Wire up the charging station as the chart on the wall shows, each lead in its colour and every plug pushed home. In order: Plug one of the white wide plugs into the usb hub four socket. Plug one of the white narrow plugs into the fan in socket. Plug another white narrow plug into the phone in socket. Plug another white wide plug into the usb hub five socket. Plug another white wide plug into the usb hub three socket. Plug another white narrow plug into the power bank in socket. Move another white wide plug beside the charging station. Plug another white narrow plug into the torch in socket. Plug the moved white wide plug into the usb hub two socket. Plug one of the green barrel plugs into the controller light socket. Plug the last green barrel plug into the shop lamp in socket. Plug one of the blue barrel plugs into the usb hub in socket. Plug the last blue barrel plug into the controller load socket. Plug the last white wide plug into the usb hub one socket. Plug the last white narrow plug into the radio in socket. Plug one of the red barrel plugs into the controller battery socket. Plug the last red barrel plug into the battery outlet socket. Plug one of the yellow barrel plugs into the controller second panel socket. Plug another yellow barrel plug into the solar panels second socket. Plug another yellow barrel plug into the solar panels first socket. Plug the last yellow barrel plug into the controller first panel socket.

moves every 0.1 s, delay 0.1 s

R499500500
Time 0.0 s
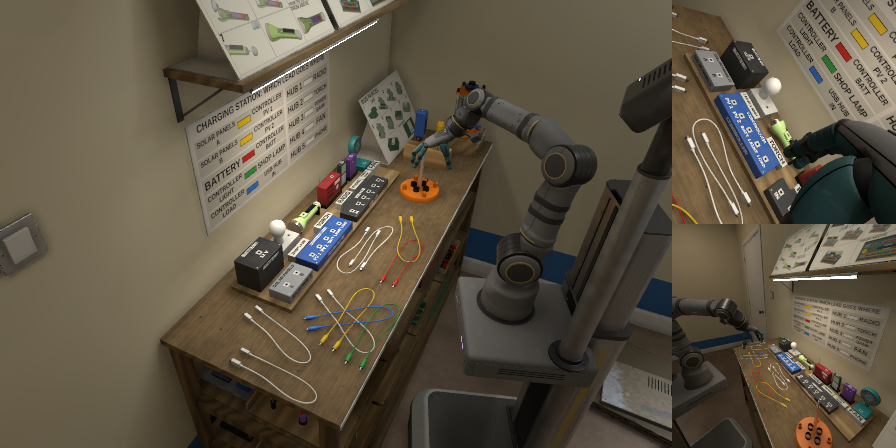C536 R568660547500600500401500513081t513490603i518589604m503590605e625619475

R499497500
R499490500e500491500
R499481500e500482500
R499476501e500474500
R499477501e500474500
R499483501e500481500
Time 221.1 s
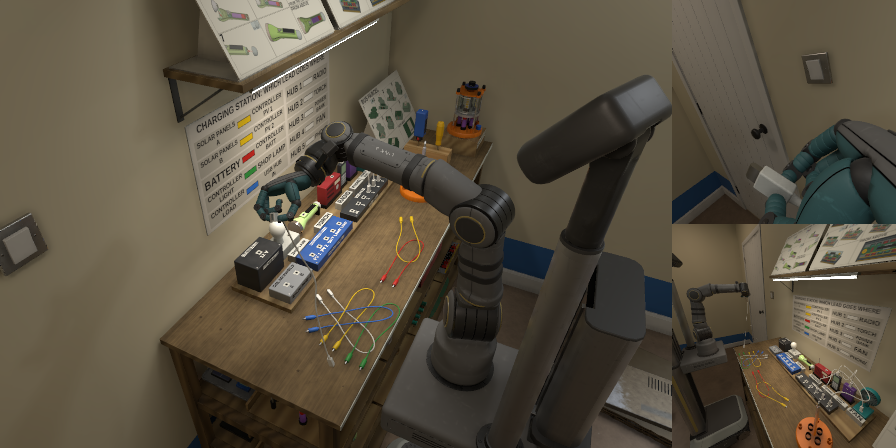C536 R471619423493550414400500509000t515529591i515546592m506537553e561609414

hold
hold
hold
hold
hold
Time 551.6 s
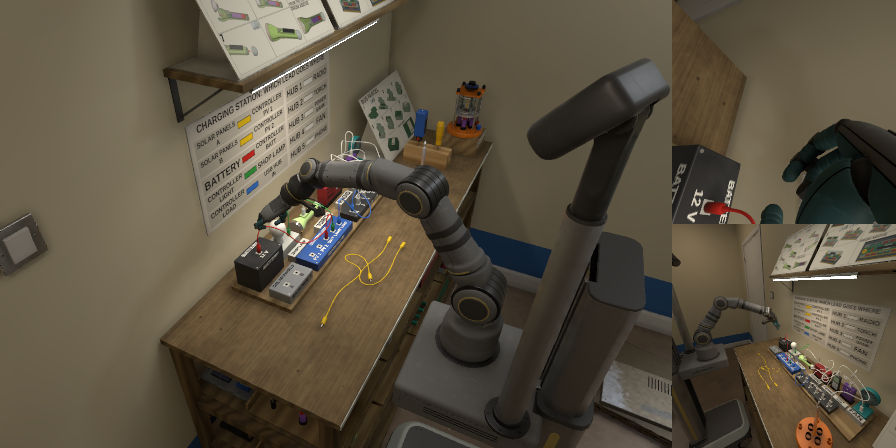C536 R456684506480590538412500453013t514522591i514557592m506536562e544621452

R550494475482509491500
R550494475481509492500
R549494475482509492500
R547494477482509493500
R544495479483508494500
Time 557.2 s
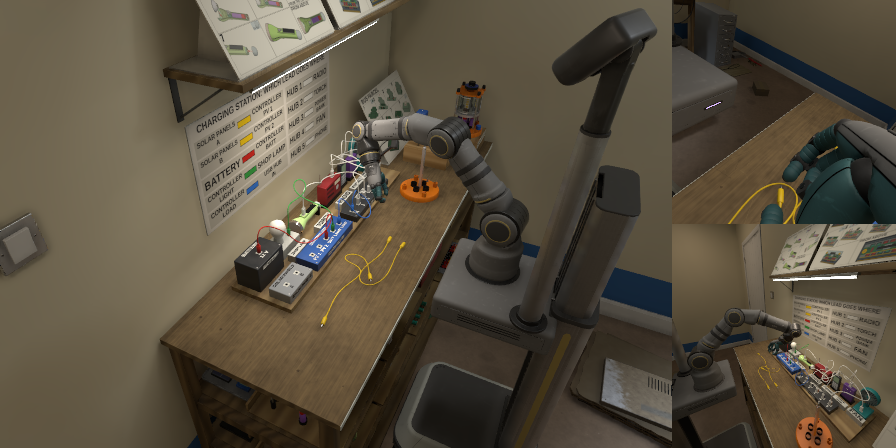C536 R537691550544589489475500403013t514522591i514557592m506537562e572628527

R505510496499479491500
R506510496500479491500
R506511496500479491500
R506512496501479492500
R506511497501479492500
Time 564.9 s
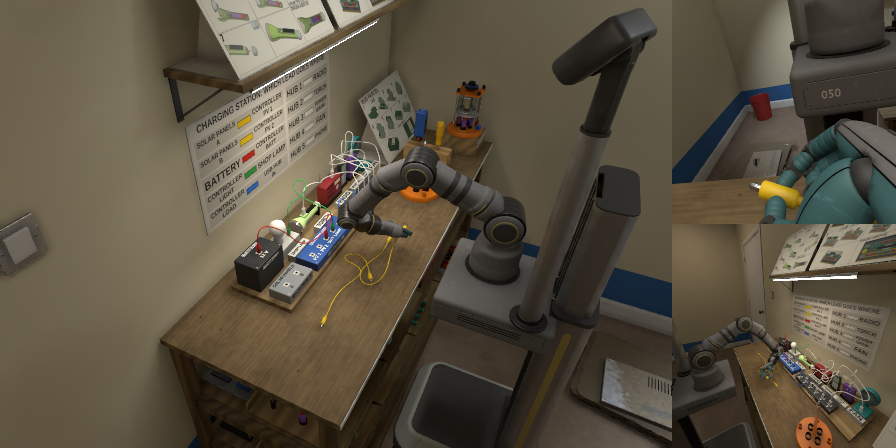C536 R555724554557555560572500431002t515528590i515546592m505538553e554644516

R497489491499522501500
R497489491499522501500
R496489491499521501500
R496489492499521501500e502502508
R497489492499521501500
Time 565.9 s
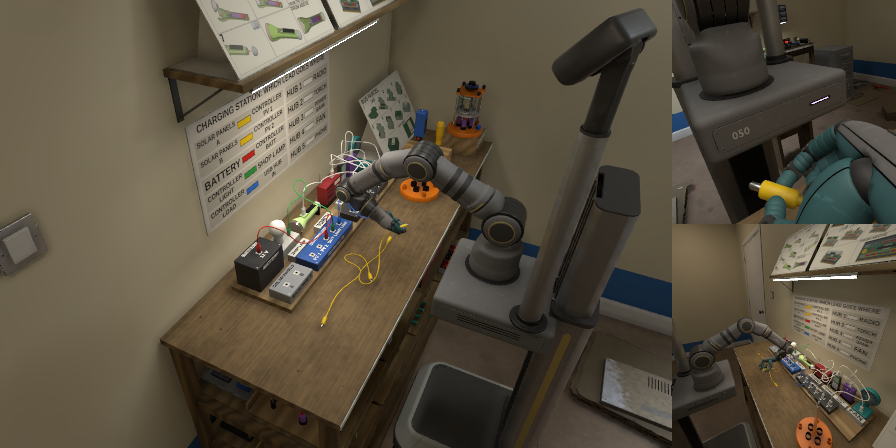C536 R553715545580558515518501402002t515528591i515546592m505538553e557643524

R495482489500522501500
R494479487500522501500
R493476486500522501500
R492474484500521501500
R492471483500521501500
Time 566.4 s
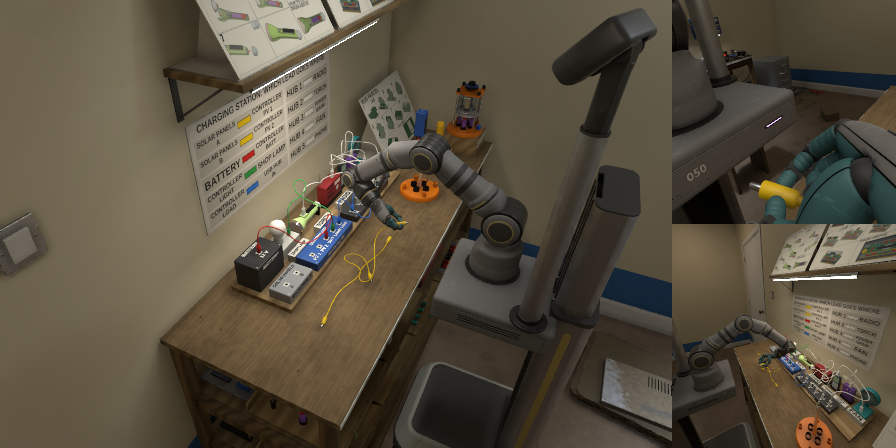C536 R550708539580560490487501401002t515528591i515546592m505538553e561638526

R491470483500522501500i503488492
R491469483500522501500t502514493i503487491
R491469483500522501500t502513494
R491469482500521501500t502515492i503486490
R491468482500521501500t502512494i503488492
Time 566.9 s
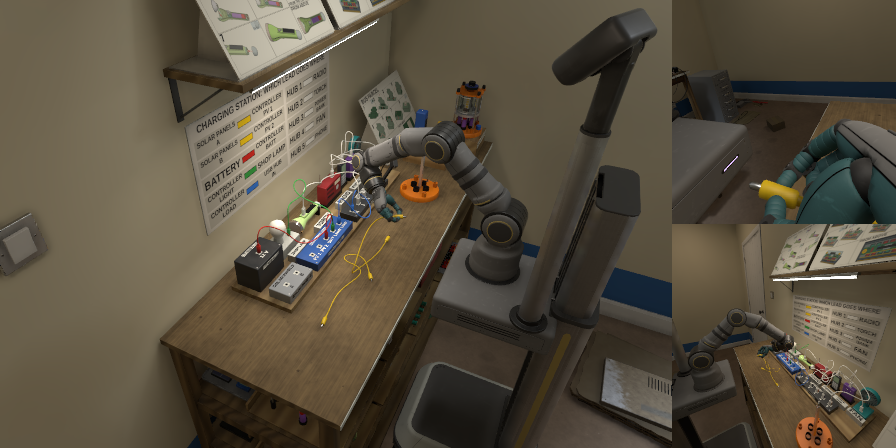C536 R546696531572561466457501410002t515528590i515546592m505538553e569629523

R491468482500521501500
R490466482500522501500
R490465481500522501500t501512494
R489461480500522501500
R489459479500522501500
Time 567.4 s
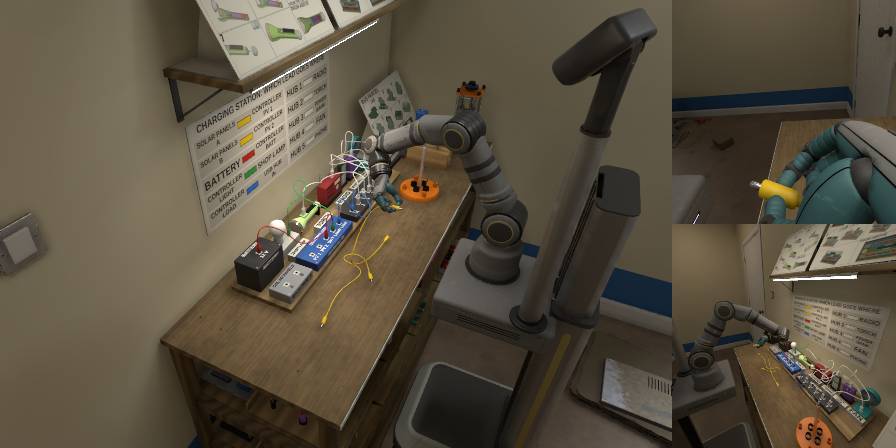C536 R542682522557562447431501427002t515528590i515546592m505538553e579619518

R488455478501521501500
R487453478501521501500
R487451477501521501500
R486450477500522501500
R486448476500521500500
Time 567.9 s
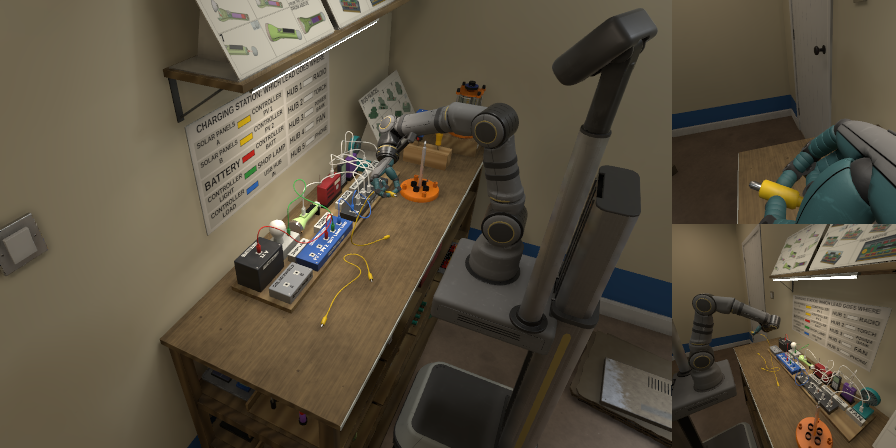C536 R536663513537564433412501452002t515528590i515546592m505538553e595611508

R486447476500521500500
R486446475500520500500t502515492i503486490
R486446475500519501500t503517491i504484489
R485445475501518501500t503519489i504482487
R485446476501516501500t503521487i505480485
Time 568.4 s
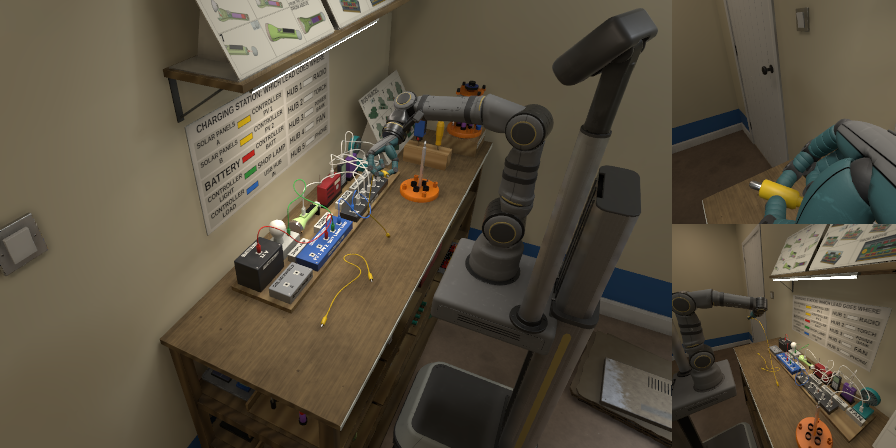C536 R529641502516565426402501480002t515528590i516546592m505538553e611609500

R486450477500514500500t503523485i505479483
R488455480500512500500t504524484i506478482
R490464484500510500500
R492473489500508501500
R495484494
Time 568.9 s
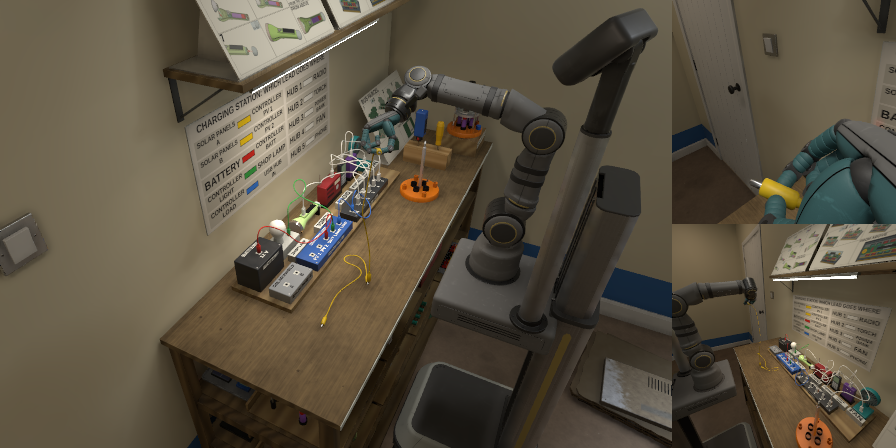C536 R523621493501566425400501500001t515528591i516546592m505538553e617609497

hold
Rt503521487i505481485m500500499
Rt502517490i504484488
Rt501512493i503488492
Rt501512494
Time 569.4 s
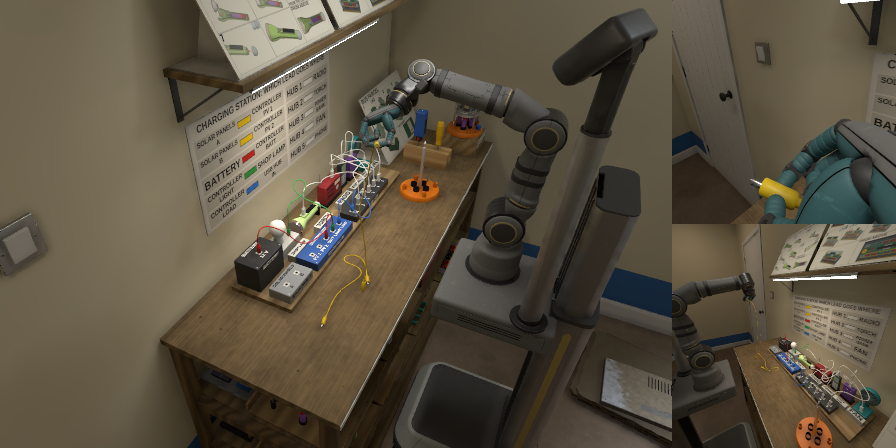C536 R522617491497566425400500504001t515528591i516546592m505538552e618609496

hold
hold
R499500502
hold
hold
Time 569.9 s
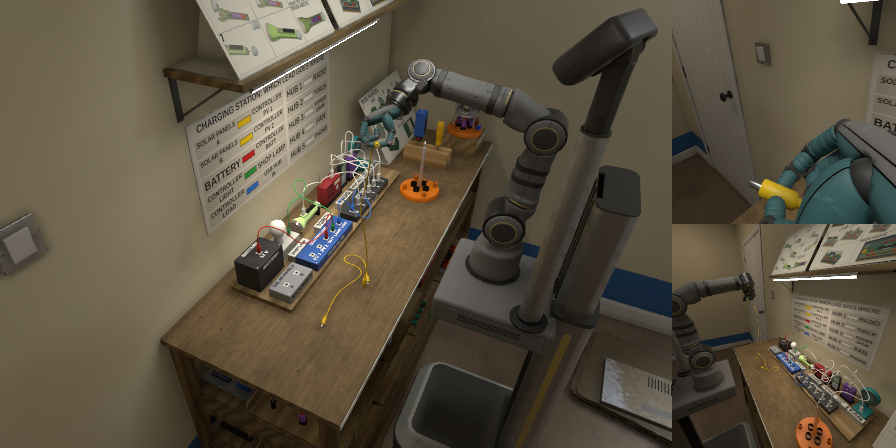C536 R522617491497566425400500504002t515528591i516546592m505538552e618609496

hold
hold
hold
hold
hold
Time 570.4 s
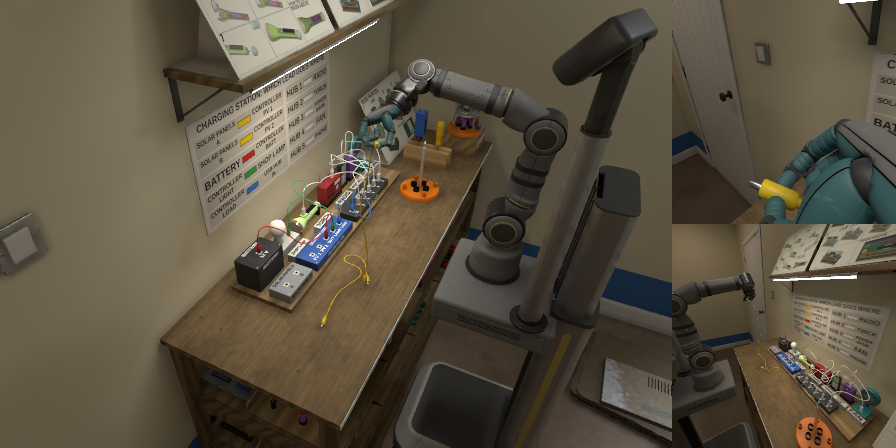C536 R521617491497566425400500504002t515528591i516546592m505538552e618609496

hold
hold
hold
hold
hold
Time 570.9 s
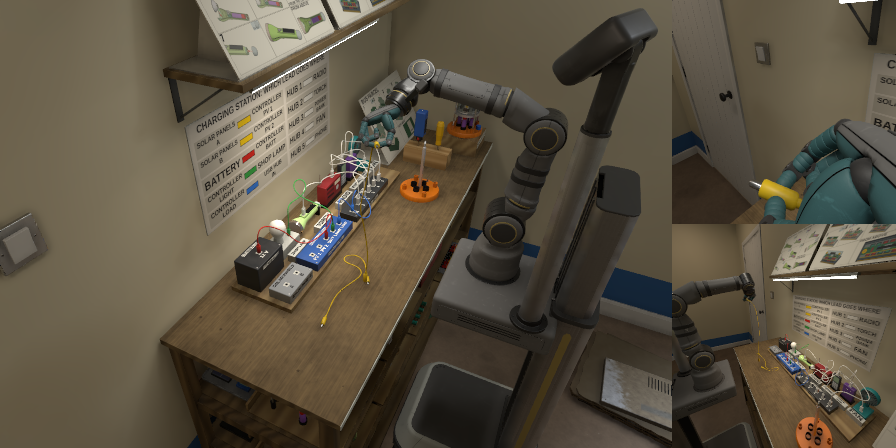C536 R521617491497566425400500504002t515528591i516546592m505538552e618609496

hold
hold
hold
hold
hold
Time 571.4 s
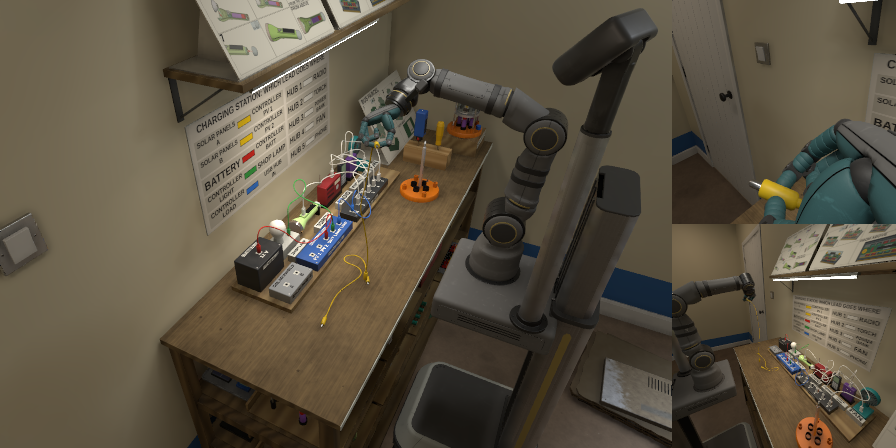C536 R521617491497566425400500504002t515528591i516546592m505538552e618609496

hold
hold
hold
hold
hold
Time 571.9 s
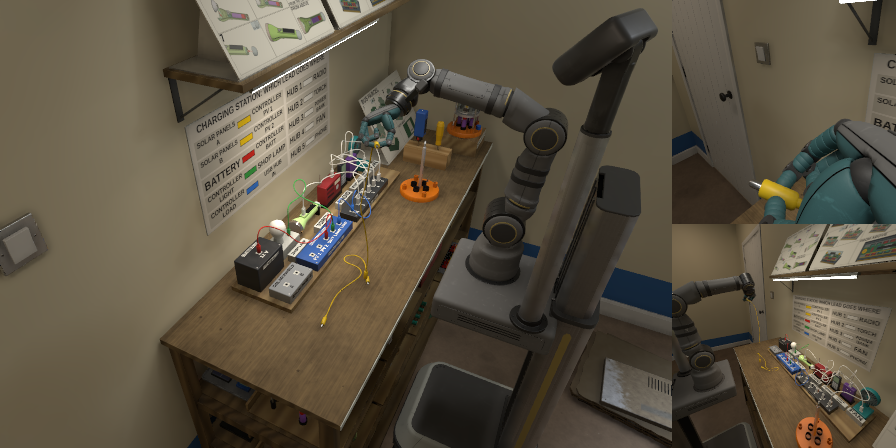C536 R521617491497566425400500504002t515528591i516546592m505538552e618609496

hold
hold
hold
hold
hold
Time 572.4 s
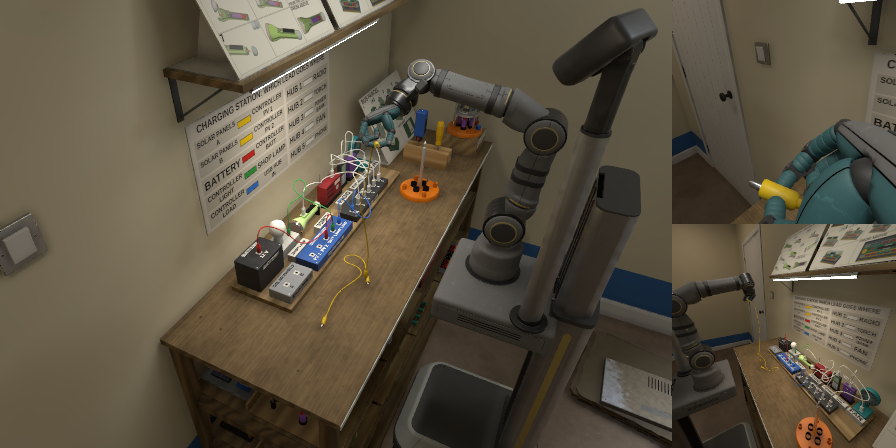C536 R521617491497566425400500504002t515528591i516546592m505538552e618609496

hold
hold
hold
hold
hold
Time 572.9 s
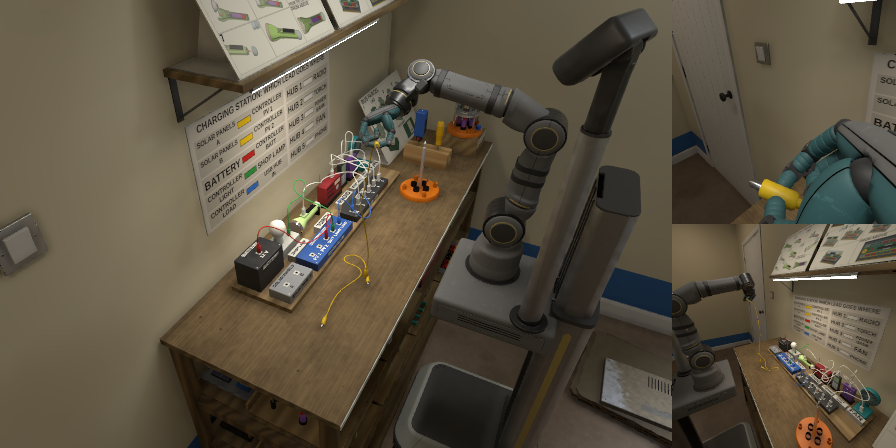C536 R521617491497566425400500504002t515528591i516546592m505538552e618609496

Rt501513493i502489493m500500501
hold
hold
hold
hold
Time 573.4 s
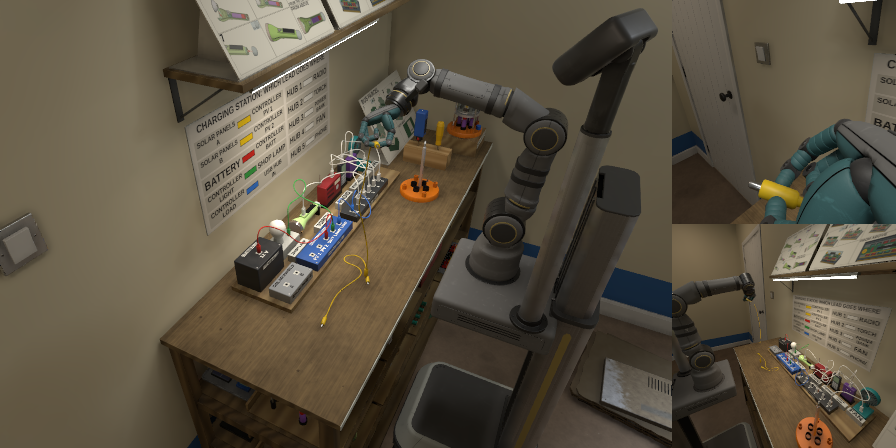C536 R521617491497566425400500504002t514528591i517546592m505538553e618609496

hold
hold
hold
hold
hold
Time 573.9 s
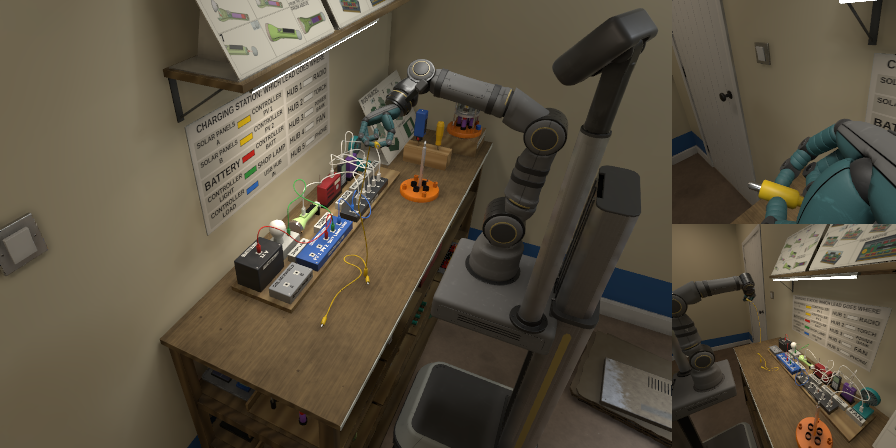C536 R521617491497566425400500504002t514528590i517546592m505538553e618609496

hold
R500511496500502500500
R500523490500505500500t503513494
R501539482500508501500e527506494
R501549476500510501500t503514493i501487492
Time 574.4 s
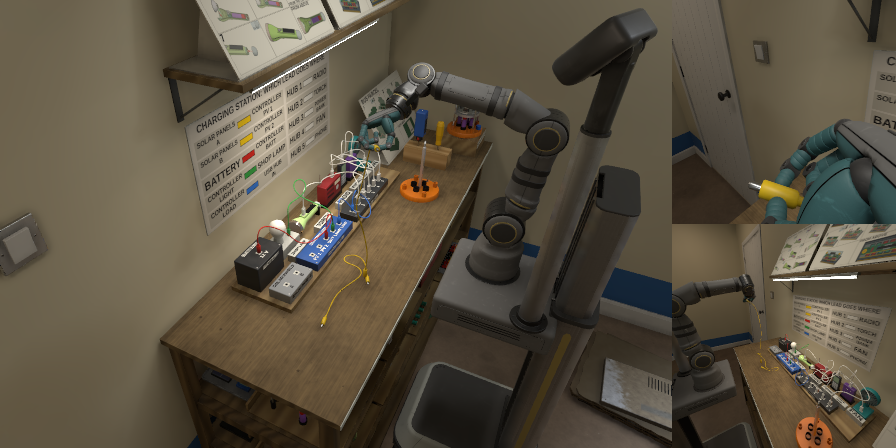C536 R521620490495566425400500506002t514528591i517546592m505538553e620610495

R502556473501512501500t504517491i502485490
R501559474502513501500t504519489i503483488
R499560478505513500500t504521487i504482486
R496560485508512499500t504523485i505480484
R493553498514510497500t504524483i506479482
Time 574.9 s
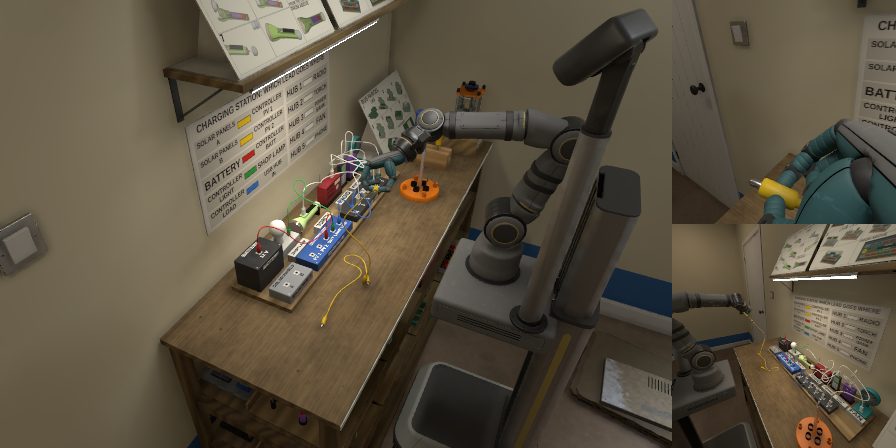C536 R521643479482567428403498522001t515528591i516546592m505538553e632613492

R490543510518508496500
R487532520521506494500t503524483
R486526525521504494500
R486522527521504493500
R486522527521503493500
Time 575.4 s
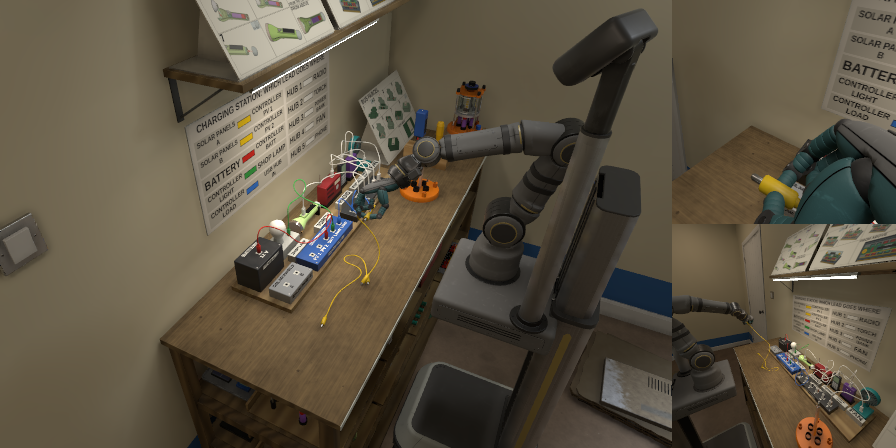C536 R517661483479583448405497533000t517529590i516546592m505538553e628612489

R486521528522504493500
R486522527522503492500t501521486i505480484
R486521528522504492500t501523484i505478482
R486521527521504492500
R486522527521504492500
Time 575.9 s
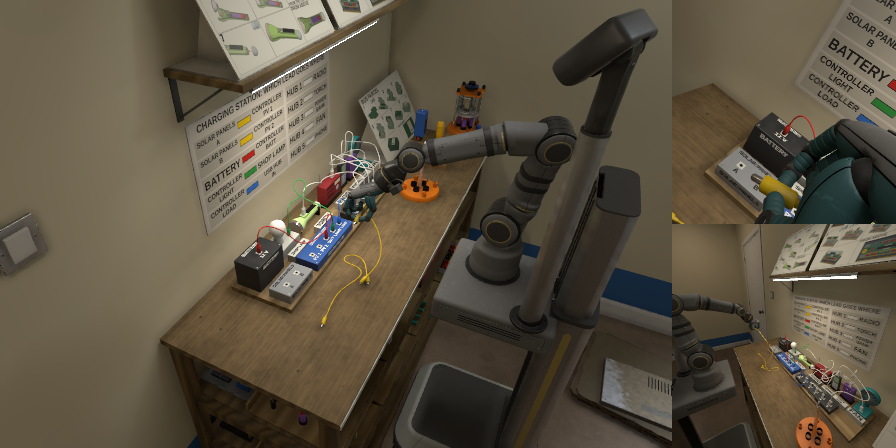C536 R512671495488597477407497536000t517529590i516546592m505538553e618610487

R486522527522503492500
R486521527522503492500
R487520527522503491500
R487518527521502491500
R486514528521502492500e463505568
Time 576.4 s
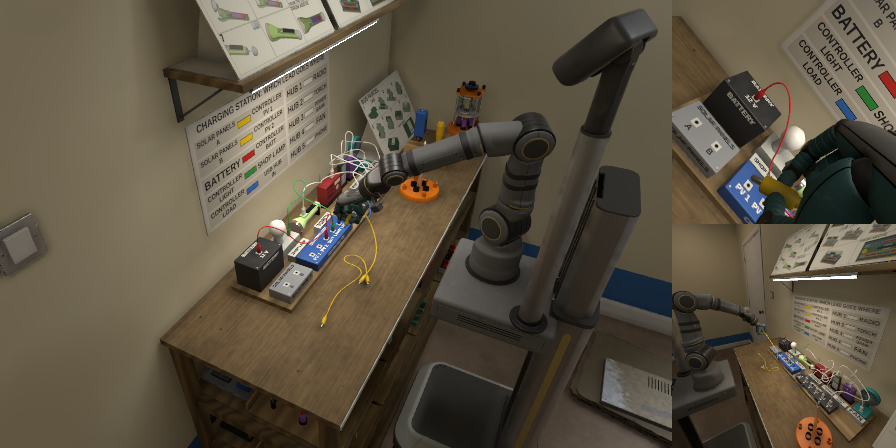C536 R507681507501600508408497540000t516529590i516546592m505538553e606609491

R484512528521502493500e460512571
R483511528521503494500e459517557
R485512525520502494500e461518534
R488512521518502494500
R491509516514501495500
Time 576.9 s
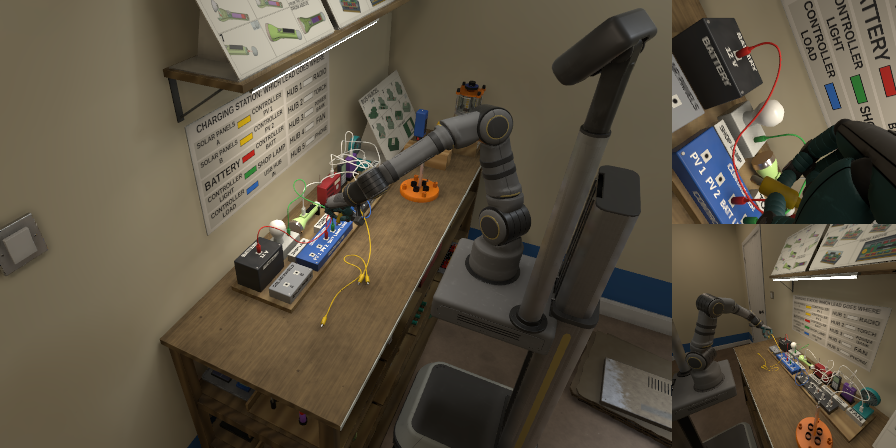C536 R501687519513592536409496542000t516529590i516546592m505538553e590614515

R494507512510501496500
R497504507t501520487i504480484m500500499
R499502504503500499500t500516491i503484489
Rt500511494i503487492
Rt500511494i502488492
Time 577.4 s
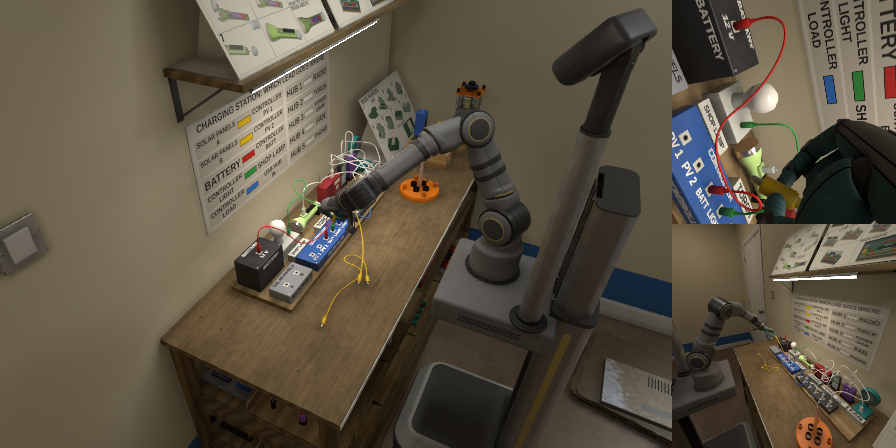C536 R499689524519586548410495543001t516529590i516546592m505538552e582617518

hold
hold
hold
hold
R501499500
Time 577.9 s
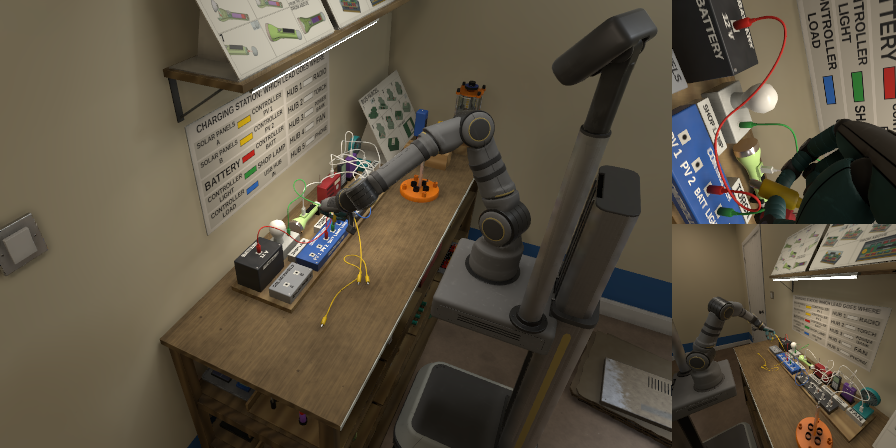C536 R499689524518585549410495543002t515528591i516546592m505538552e582617517

hold
hold
R500499501
hold
hold
R499503504503501498500
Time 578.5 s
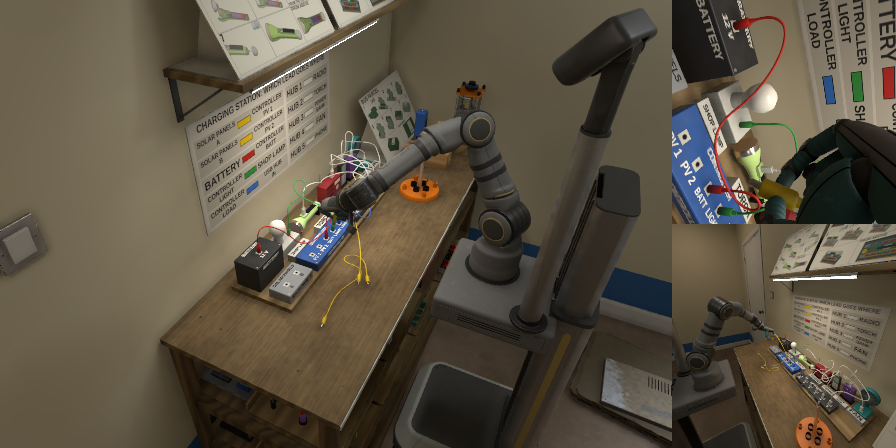C536 R499689524518585549410495543002t515528591i516546592m505538552e582617517

R497508507507501497500
R495513511511502495500
R494517513515502494500
R493519515517502493500
R493521516518502493500
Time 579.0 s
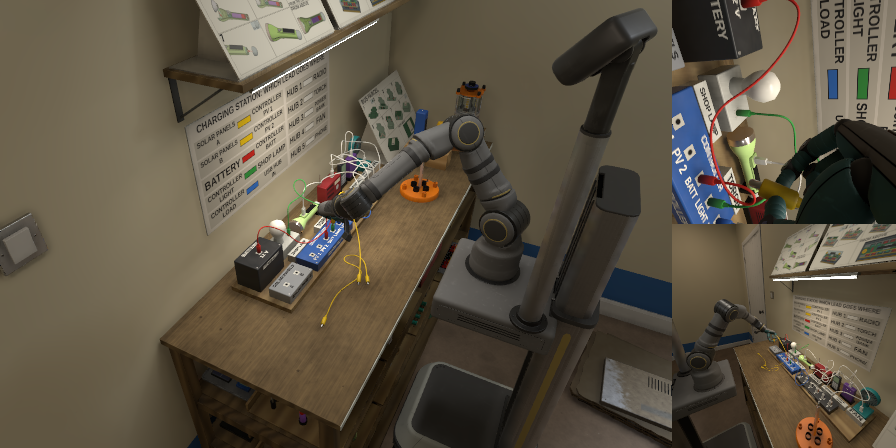C536 R497693528525577559410495544002t515528591i516546592m505538552e577621518

R493521517518502493500
R493524518518502493500
R492530519517502493500
R491536519515502493500
R491539516e474534502
